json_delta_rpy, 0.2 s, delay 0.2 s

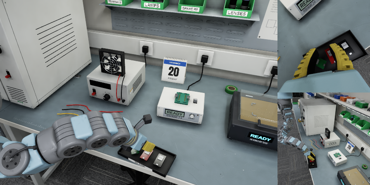R 585 227 42, 24 58 -78, 92 -39 -1, 37. Base. Camera 767 -290 672, -31 75 -58, 93 37 0

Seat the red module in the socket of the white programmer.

{"arm": {"position": {"x": 4.9, "y": 1.7, "z": -0.9}, "rotation": {"roll": -0.1, "pitch": 0.0, "yaw": 4.9}, "grip": 0.39}}
